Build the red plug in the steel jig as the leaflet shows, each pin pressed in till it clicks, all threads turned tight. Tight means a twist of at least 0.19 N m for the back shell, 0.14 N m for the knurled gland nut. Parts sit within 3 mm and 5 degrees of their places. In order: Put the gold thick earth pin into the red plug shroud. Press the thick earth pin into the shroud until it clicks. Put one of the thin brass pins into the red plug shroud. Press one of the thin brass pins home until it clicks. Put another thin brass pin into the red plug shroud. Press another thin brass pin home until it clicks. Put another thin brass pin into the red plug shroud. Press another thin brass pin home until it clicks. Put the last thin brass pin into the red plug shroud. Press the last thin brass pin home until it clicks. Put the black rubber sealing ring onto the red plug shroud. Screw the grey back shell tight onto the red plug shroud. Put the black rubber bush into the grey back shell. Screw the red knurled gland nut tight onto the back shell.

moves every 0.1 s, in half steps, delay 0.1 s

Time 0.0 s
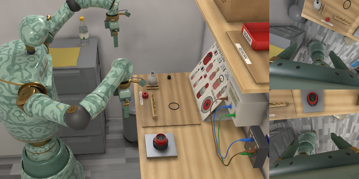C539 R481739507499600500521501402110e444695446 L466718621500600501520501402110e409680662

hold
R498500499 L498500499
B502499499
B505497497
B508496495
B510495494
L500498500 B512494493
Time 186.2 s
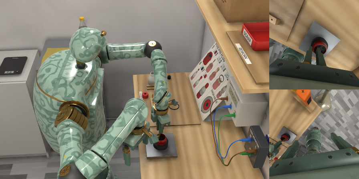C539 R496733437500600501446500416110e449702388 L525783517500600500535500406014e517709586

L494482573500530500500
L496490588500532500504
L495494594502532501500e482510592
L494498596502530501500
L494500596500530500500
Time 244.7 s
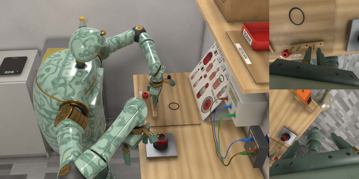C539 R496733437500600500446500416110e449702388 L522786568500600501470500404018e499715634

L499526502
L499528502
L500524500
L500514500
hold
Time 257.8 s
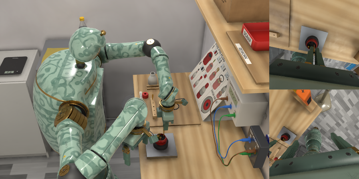C539 R496733437500600500446500416110e449702388 L530772507500600500507500400007e515703576

hold
L497516501
L496530503
L496532503
L499528502e504526502
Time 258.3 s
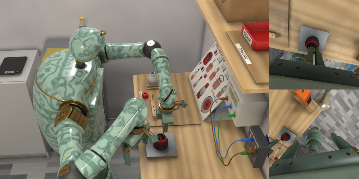C539 R496733437500600500446500416110e449702388 L530777508500600500507500400007e516706576

L498536499
L499546502
L499544502
L499532502
L499516502
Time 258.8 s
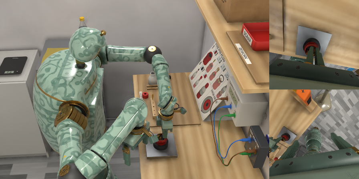C539 R496733437500600500446500416110e449702388 L530787507499600500507500400007e517713576

L499504502
hold
hold
L499502502502500501510
L499502502502500501507
hold
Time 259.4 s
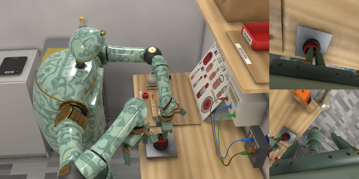C539 R496733437500600500446500416110e449702388 L530788508499600500507501400016e516714575

hold
L497486501
L499468502
L498468495
L497488485
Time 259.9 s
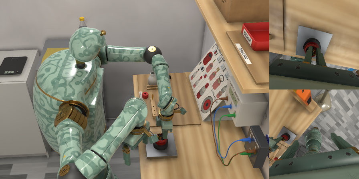C539 R496733437500600500446500416110e449702388 L530784508499600500507500400014e516711576

L497508483
L498518490
L499520497
L499522502
L499524502
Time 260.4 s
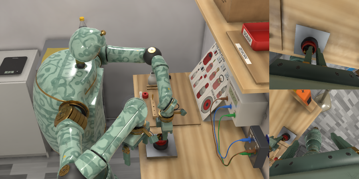C539 R495733437500600500446500416110e449702388 L530786505499600501507501400014e516713573

hold
L499526502500500500500
hold
hold
L499506502
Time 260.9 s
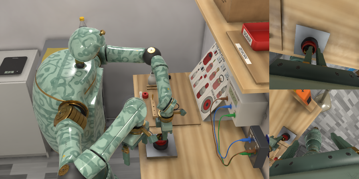C539 R495733437500600500446500416110e449702388 L530786505500600501507501400014e516712572

L499488506
L496476529497492501500
L491470561498484499500
L490480589500480500500
L489490605500478500504
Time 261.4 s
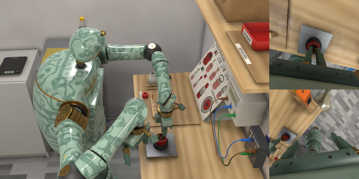C539 R495733437500600501446500416110e449702388 L529781514500600500515500401014e516707585

L487496613500478500500
L485496616502478501500
L485498616502480501500
L486498614502480501500
L488500615502478501500
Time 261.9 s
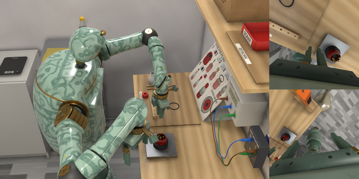C539 R495733437500600501446500416110e449702388 L525780544500600500534500406018e510703614

L488500615502478501500
L485498616502480501500
L486498614502480501500
L486502614502478501500
L490504612500478500500
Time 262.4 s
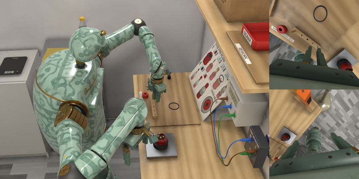C539 R496733437500600501446500416110e449702388 L522780574500600500551500414018e492704640

L491512597500480500500
L491518579502480501500
L493520544
L497518514502496501500
L499512502
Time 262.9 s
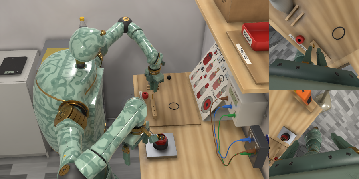C539 R495733437500600500446500416110e449702388 L520784594500600500564500423018e480709650

L500506500
hold
L500500500
hold
hold
L500512500
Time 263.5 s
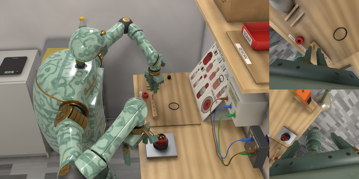C539 R496733437500600500446500416110e449702388 L520786594499600500564501423018e481709650

L500526500
L500530500
L500524500
L498514499
hold
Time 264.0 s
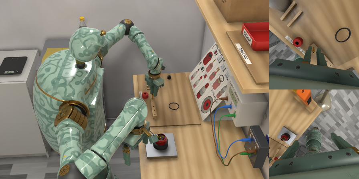C539 R496733437500600500446500416110e449702388 L520792594499600500564501423018e482712649

hold
L500498500500500500482
hold
hold
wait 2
L499488502
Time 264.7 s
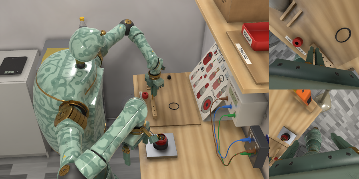C539 R496733437500600500446500416110e449702388 L520792594499600500564501423007e482712649

L500476500
L498462499
L498456495
L504456471
L508462441
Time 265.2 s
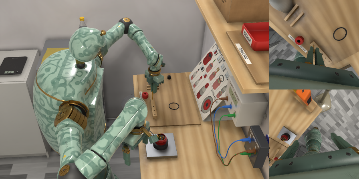C539 R495733437500600500446500416110e449702388 L520784593500600500564501423007e482708648

L510470415
L511476404
L511478400
L510480397
L512480398
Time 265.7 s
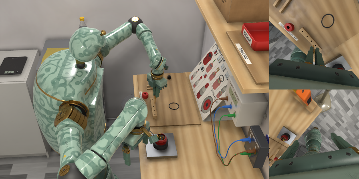C539 R496733437500600500446500416110e449702388 L523776569499600501564501423007e500700630

L512482398
L512482398
L510482397
L511482400
L511482400
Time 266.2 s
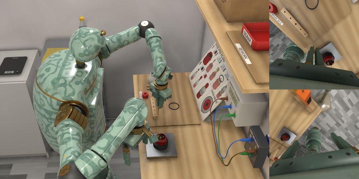C539 R496733437500600500446500416110e449702388 L526772541499600501564501423007e511695605

L511482400
L511486400
L511496413
L510506433
L505514464
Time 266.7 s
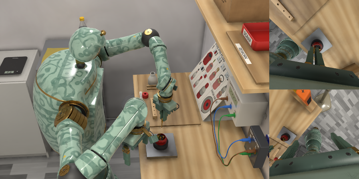C539 R496733437500600500446500416110e449702388 L529769515499600501564501423007e514695581

L501516489
L501512503
L501506503
hold
hold
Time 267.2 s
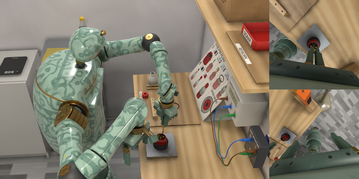C539 R496733437500600500446500416110e449702388 L530772512499600500564500423007e514697580

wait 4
L499498502
hold
hold
hold
L500516500
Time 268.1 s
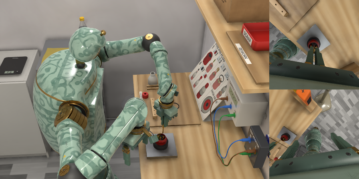C539 R496733437500600500446500416110e449702388 L530772513500600500564501423007e514697580

L500530500
L500532500
L500528500
L497536501
L497546501
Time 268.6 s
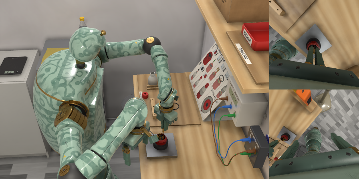C539 R495733437500600500446500416110e449702388 L530781512499600500564501423007e516702579

L499544502
L499532502
L499516502
hold
hold
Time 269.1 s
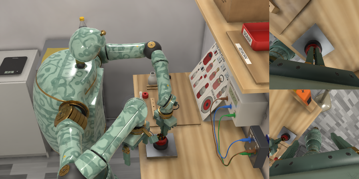C539 R495733437500600500446500416110e449702388 L530788512500600500564500423007e516707579

hold
L499500502500500500510
L499500502500500500507
hold
hold
L498488499
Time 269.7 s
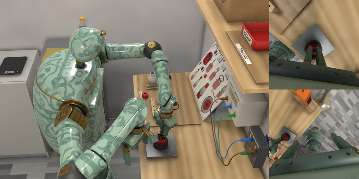C539 R496733437500600500446500416110e449702388 L530788513499600500564500423014e516707579

L500470500
L495470504
L484488510
L484506510
L493516505
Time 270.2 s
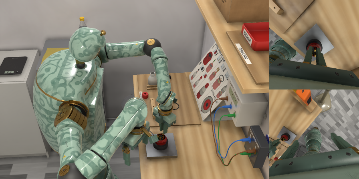C539 R496733437500600500446500416110e449702388 L528784514500600500564500423014e516704581

L497522501
L498522499
L497524501
L497524501502500501500
hold
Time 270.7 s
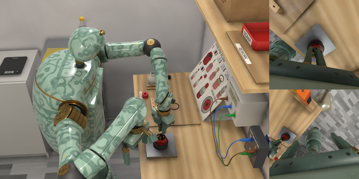C539 R495733437500600500446500416110e449702388 L527786514501600499564499423014e516705581

hold
hold
L497504501
L500486504503502504500
L505480525499512506500
L514482552496522507500
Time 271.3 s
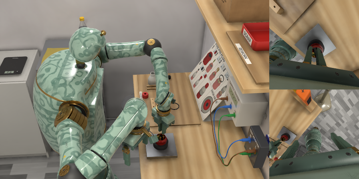C539 R496733437500600501446500416110e449702388 L528784515499600500563500422014e516704583

L519496577493526510500
L525506591493528510503
L527514597495528511500
L527516597496528512500
L527516597496528512500
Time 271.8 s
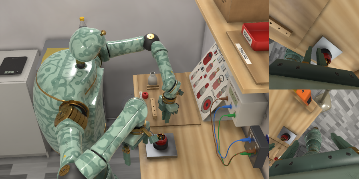C539 R496733437500600501446500416110e449702388 L534785537489599495541500409017e514710606

L527516597497528510500
L527516597497528510500
L525518596497528510500
L527516597499528511500
L526518599499528511500
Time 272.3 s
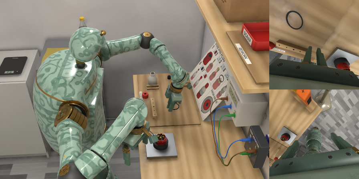C539 R496733437500600501446500416110e449702388 L541789564478598496516500401017e508717620

L526518599499528511500
L525522596501528512500
L522526581501528512500
L516528562502526510500
L510524534502516505500
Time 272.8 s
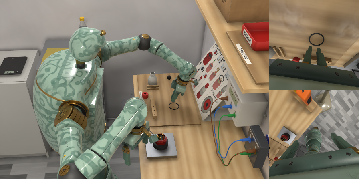C539 R496733437500600500446500416110e449702388 L548796588467594503490499400017e507723622

L503520511
L500512500
L499506497
hold
hold
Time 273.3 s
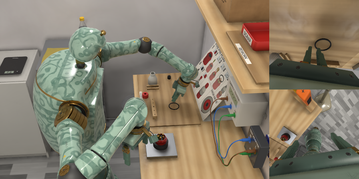C539 R496733437500600500446500416110e449702388 L549799591466594505486500401017e507725621

L500498500
hold
L500500500
L498510499
L497520501
L497522501
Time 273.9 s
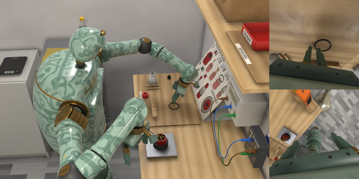C539 R496733437500600500446500416110e449702388 L549802591466594505486500401017e507726621

L500516500
L500508500
L497504501
L497502501
hold
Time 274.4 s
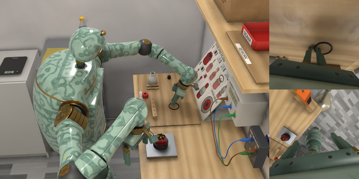C539 R496733437500600500446500416110e449702388 L548804591466594505486500401017e507728620

L500500500500500500483
hold
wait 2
L500498500
L500488500
L497476496
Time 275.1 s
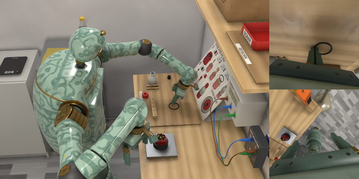C539 R496733437500600500446500416110e449702388 L549804591466594505486500401002e507727620

L491468478500502500500
L485462454
L477462430502504501500
L472466414
L471470407500502500500
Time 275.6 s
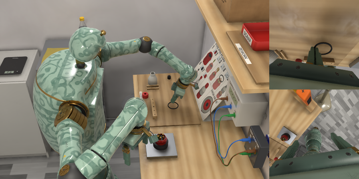C539 R496733437500600500446500416110e449702388 L545795579466594506484501401002e509722617

L470470404499504502500
L470470406499504502500
L470470406
L470472406498502499500
L470472406498504499500
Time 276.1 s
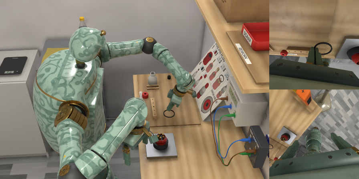C539 R496733437500600500446500416110e449702388 L537787554466594507481501402002e514717604

L470472406
L471472407499502502500
L470472406499504502500
L470476408500504500500
L474488419
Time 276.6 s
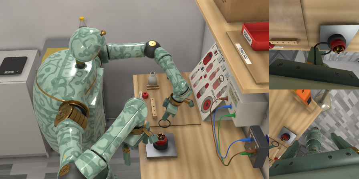C539 R496733437500600500446500416110e449702388 L529780528466594508478501403002e517712585

L479500435498502499500
L487510464
L497514489
L500512500
L499506502
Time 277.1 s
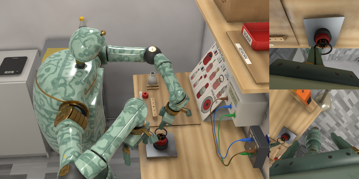C539 R496733437500600500446500416110e449702388 L526781517466594508476500403002e517714577

hold
hold
hold
L500510500
L499520497
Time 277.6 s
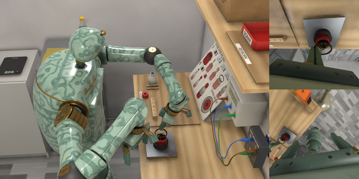C539 R496733437500600500446500416110e449702388 L526783517466594508477500403002e517715577

L498522499
L500518500
L500516500
L498512499500500500510
L500506500500500500506
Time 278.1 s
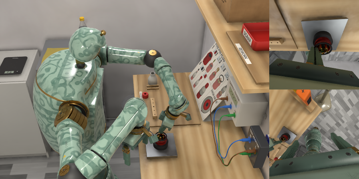C539 R496733437500600500446500416110e449702388 L526788516466594509476500403011e517718576

hold
hold
hold
hold
L500480504
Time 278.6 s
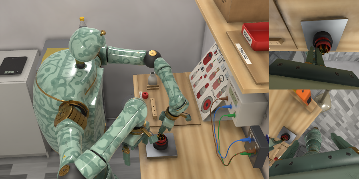C539 R495733437500600500446500416110e449702388 L526788516466594508476500403007e517719576

L500460509501498498500
L499458529500486496500
L496470552498474495500
L497482577499466493500
L496490592501464494540
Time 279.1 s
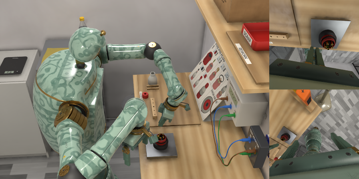C539 R496733437500600501446500416110e449702388 L525780527470595502493500400007e516711591

L496494597501466494540
L495496598501466494540
L495498601502466492531
L495498601504464493500
L495498601503464495500
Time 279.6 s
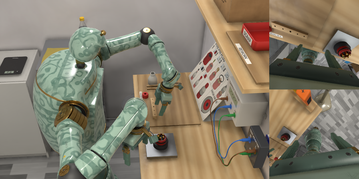C539 R496733437500600501446500416110e449702388 L524779553477597494526500403078e508707620

L495498601503466495500
L495498601505466494500
L495498601505466494500
L497496602505466494500
L495498601505466494500
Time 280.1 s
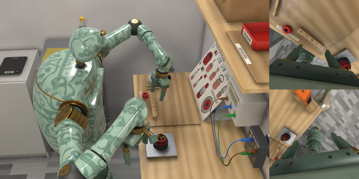C539 R496733437500600501446500416110e449702388 L523779581486599491556500417078e490707643

L495498601507466495500
L497498602507466495500
L497496602507466495500
L496498604507466495500
L497498602509466496500
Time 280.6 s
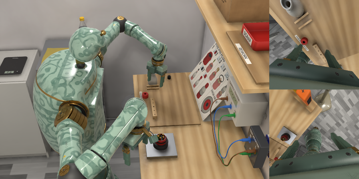C539 R496733437500600501446500416110e449702388 L522778608494600492579500439078e469711656

L497498602509466496500
L496500604508466497500
L495502601508466497500
L496510588508466497500
L497516568508468497500
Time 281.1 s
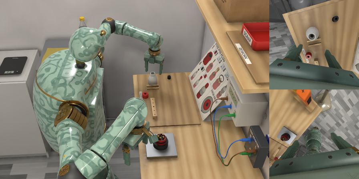C539 R495733437500600500446500416110e449702388 L521779635499600498595500468078e454716661

L501518538507480499500
L500516513
L500510500
hold
hold
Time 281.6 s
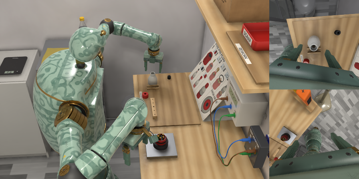C539 R496733437500600500446500416110e449702388 L521782640499600501597501476078e453716661

hold
L498526499
L497554501
L497572501
L498574499
L498560499
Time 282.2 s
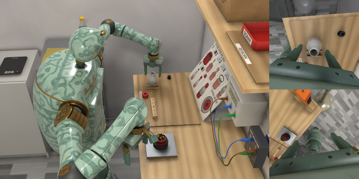C539 R496733437500600500446500416110e449702388 L521794640499600501597501476078e456717660

L500538500
L500516500
hold
hold
L500500500501500498467
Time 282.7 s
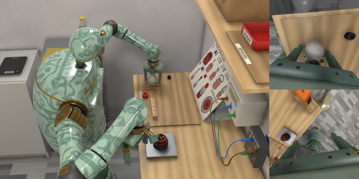C539 R496733437500600500446500416110e449702388 L521802640499600501597501476078e458718660

hold
hold
L497498501
L497496501
L500486500
